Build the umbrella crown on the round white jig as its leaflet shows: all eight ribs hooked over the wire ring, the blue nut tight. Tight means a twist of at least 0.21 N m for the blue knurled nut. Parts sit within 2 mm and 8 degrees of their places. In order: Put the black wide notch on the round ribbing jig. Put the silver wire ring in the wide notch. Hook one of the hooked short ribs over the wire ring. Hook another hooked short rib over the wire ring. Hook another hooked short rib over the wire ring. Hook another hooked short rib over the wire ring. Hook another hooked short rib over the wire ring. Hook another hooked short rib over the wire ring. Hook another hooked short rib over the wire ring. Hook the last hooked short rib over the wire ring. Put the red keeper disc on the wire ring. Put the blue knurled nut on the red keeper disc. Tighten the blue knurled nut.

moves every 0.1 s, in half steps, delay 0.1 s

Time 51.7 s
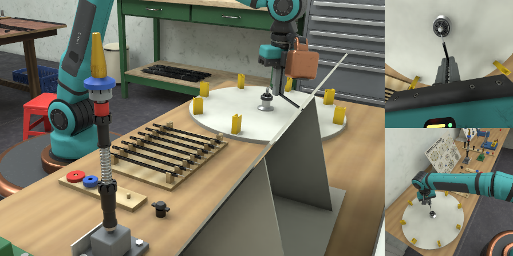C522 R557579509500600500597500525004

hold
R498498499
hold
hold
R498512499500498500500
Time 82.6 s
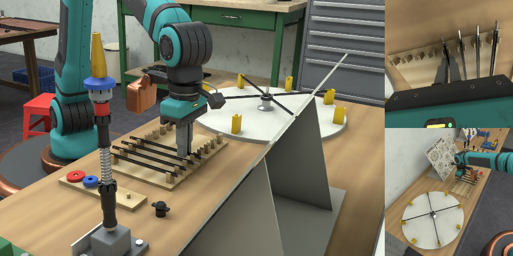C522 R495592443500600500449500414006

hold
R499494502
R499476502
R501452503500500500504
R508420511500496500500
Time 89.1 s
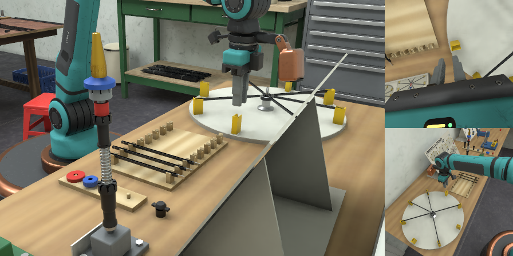C522 R524574472500600500551500586018

R397498394
R398500393
R398506393
R402518397
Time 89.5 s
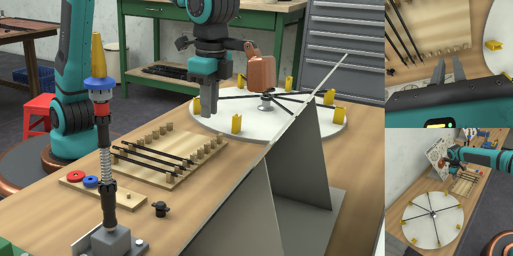C522 R506574452501600500551500586018

R420538416
R440558439
R467560467
R486550487
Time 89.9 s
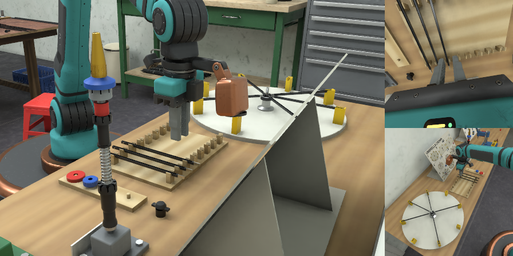C522 R492582438500600500551500586018

R496526498
R499510502
hold
hold
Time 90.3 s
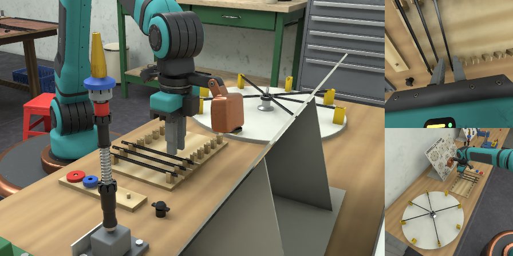C522 R491587436500600500551500586018

hold
hold
hold
R503498504
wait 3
R499510502
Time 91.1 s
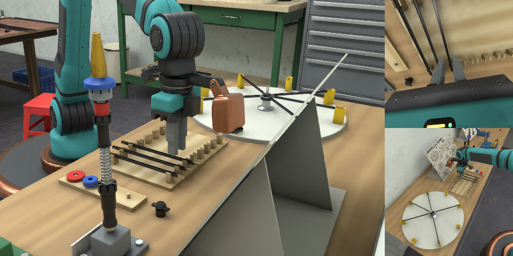C522 R491587437500600500551500586018

R499524502
R499530502
R499524502500500500494
hold
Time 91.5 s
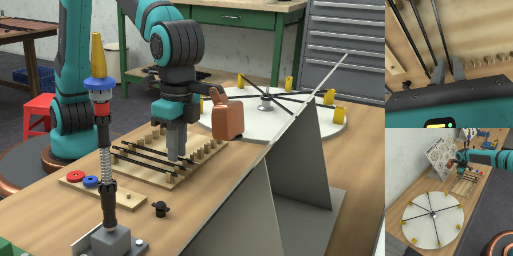C522 R491591437500600500551500586018

R499502502500500500496
R499498502
R499498502500500500497
hold
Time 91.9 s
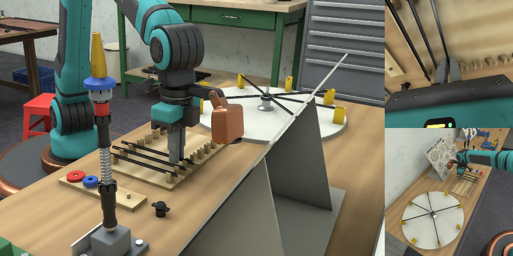C522 R491592437500600500551500586004

R499494502
R499478502
R500454504
R507420512
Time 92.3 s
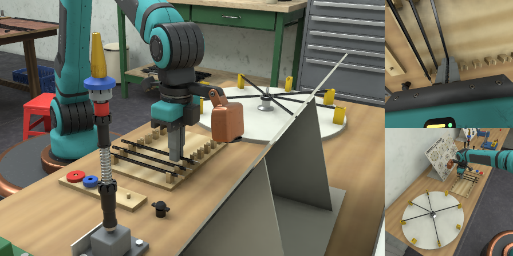C522 R491591437500600500551500586004

R518400528500504500500
R540412561500516500500
R562446593500530500500
R578476616500544500500
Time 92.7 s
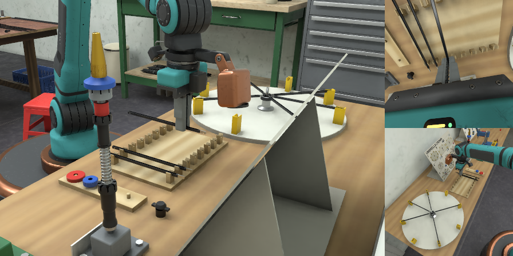C522 R496575443500600500556500583004

R584490623500554500500
R583496625501560498500
R582498622501562498500
R582498622501562498500
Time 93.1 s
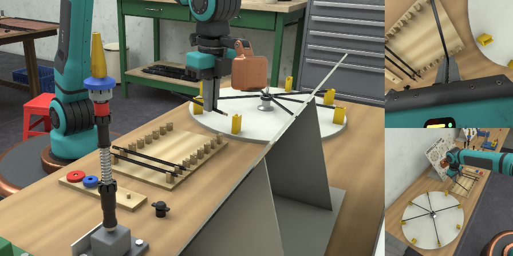C522 R511574465500600499580501559004

R582498622501562498500
R581498624501562498500
R581498624502562501500
R582498622502562501500
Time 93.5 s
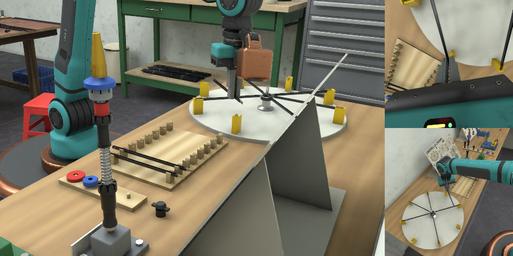C522 R526574487500600499597500524004

R582498622502562501500
R582498622501560498500
R582498622501560498500
R582498622501560498500
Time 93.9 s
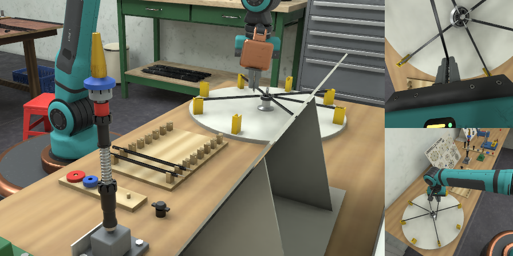C522 R541574510500600499599500485004

R579502619503556499500
R573506609503544499500
R562512593503530499500
R544520567
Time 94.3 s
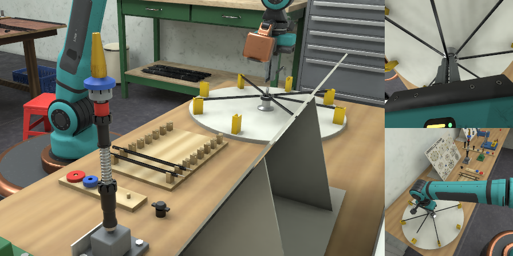C522 R556575531500600499588500453004

R526526539501506498500
R508518515
hold
R497498501500500500500
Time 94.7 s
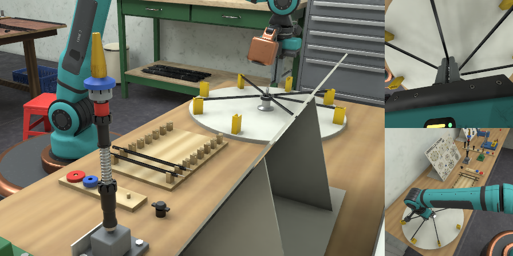C522 R561579538500600500586500449004

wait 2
R498498499
hold
R496498498
R495498496
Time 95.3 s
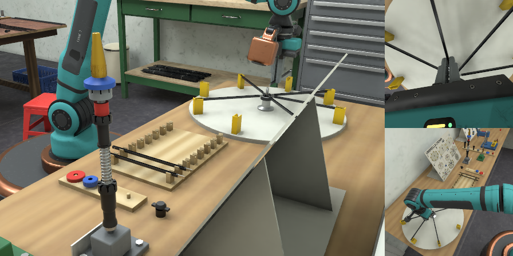C522 R561579538500600500586500449004

hold
hold
hold
R497512501
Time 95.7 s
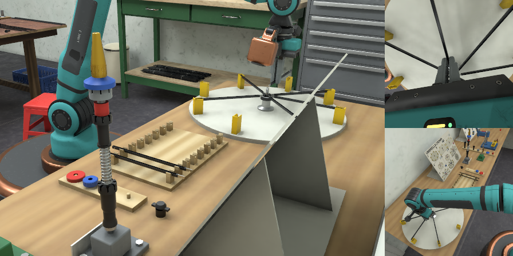C522 R560579538500600500586500449004

R497526501
R497530501
R497524501
R497516501
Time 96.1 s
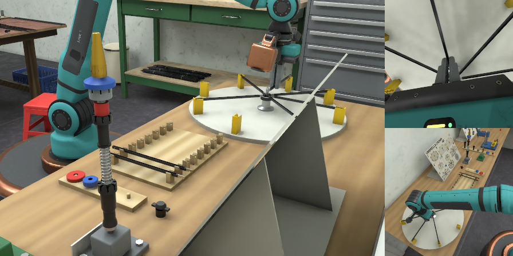C522 R560584538500600500586500449004

R498512499
R498506499
hold
hold
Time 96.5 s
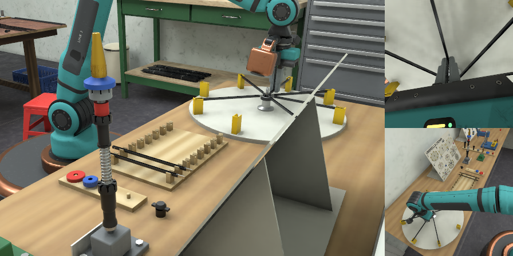C522 R560586538500600500586500449004

R497498501500500500514
hold
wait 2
R498494499
R498476499
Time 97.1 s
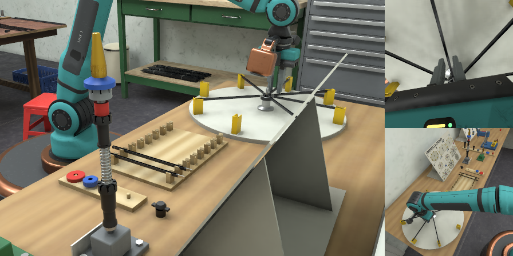C522 R560586538500600500586500449018

R494454495
R474436466500494500500
R452434433500488500500
R430452399500472500500
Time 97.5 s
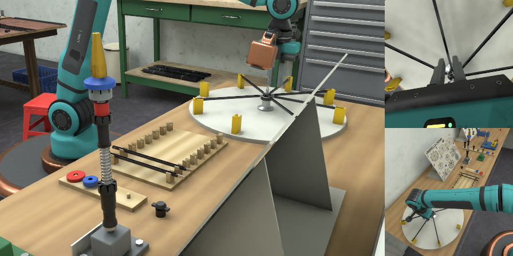C522 R559580536500600500587500450018

R418474382500458500500
R413492375500448500500
R412496373500444500500
R411496374498442499500
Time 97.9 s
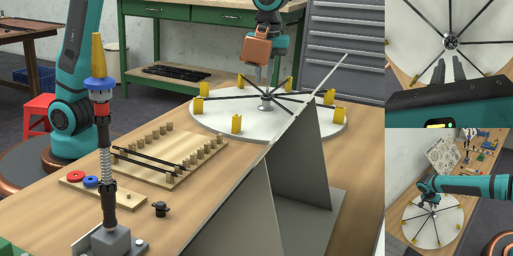C522 R546574516500600500596500471018

R412498373498440499500
R412498373498440499500
R412500373497440501500
R412500373497440501500
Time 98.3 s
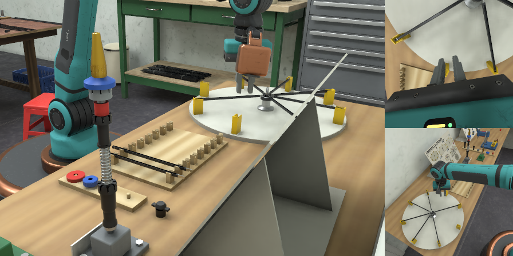C522 R530574493500600501600499508018

R412500373497440501500
R412498373498440499500
R412498373498440499500
R412496373498442499500
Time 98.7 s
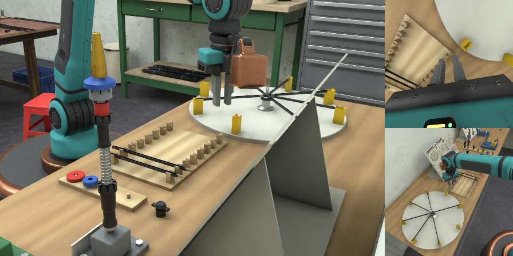C522 R514574470500600500589500545018

R412500373499442502500
R413506373499444502500
R416514377497448501500
R429536396497460501500
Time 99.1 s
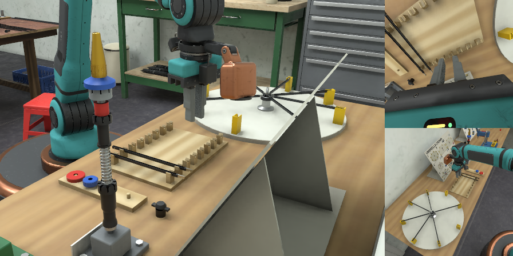C522 R498574446500600501567499574018

R444556421497474501500
R469562457
R486552482500496500500
R498528499
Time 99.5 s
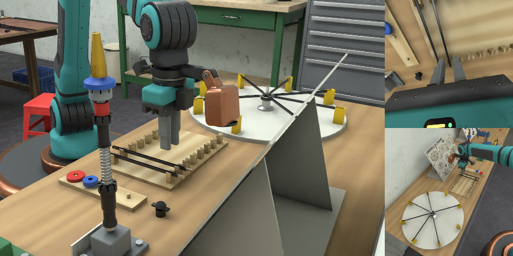C522 R488583430500600500551500586018

R499512502
hold
hold
hold
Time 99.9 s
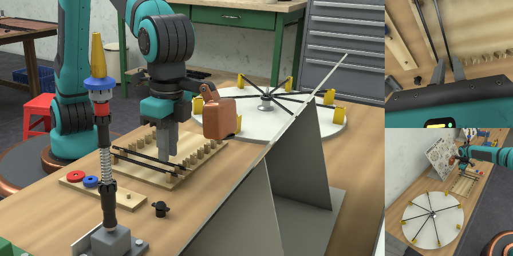C522 R487587430500600500551499586018

hold
hold
R502496505
R504496506
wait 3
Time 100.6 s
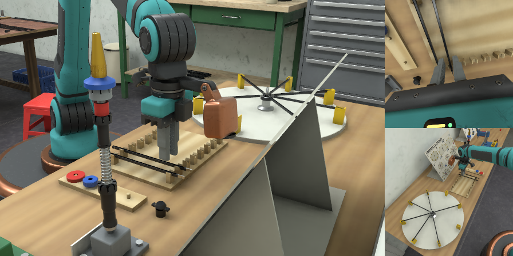C522 R488587430500600500551500586018

R499512502
R499524502
R499530502
R499522502500500500494
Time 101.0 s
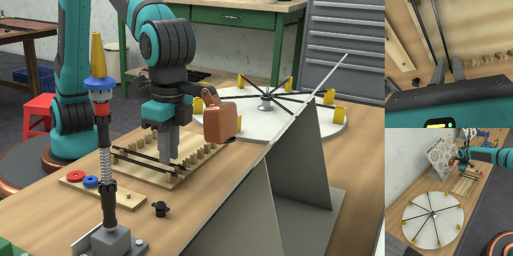C522 R488590430500600500551500586018

R499512502
hold
R499498502500500500496
hold
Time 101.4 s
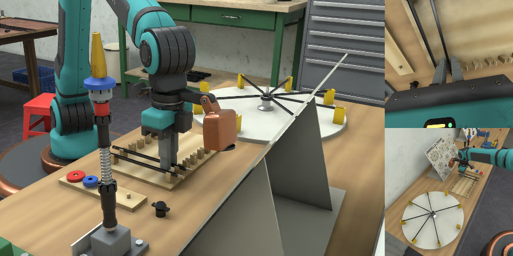C522 R488593430500600500551499586006

R499496502498500499497
hold
hold
R501494503
